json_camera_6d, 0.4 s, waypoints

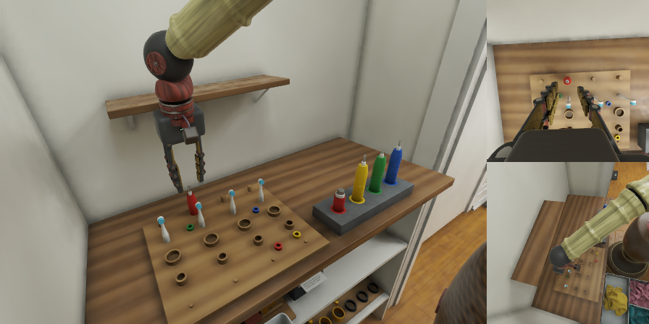R -133 38 576, -2 78 62, 87 -29 40, 43. Base. Camera 432, -7 -88 -47
{"arm": {"position": [-0.133, 0.038, 0.576], "rotation": [-0.492, -0.548, 0.677, 0.871, -0.290, 0.397], "gripper": 0.043}, "base": [0.000, 0.000, 0.000]}

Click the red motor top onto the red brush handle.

{"arm": {"position": [-0.136, 0.115, 0.635], "rotation": [-0.492, -0.549, 0.676, 0.870, -0.288, 0.399], "gripper": 0.043}, "base": [0.000, 0.000, 0.000]}
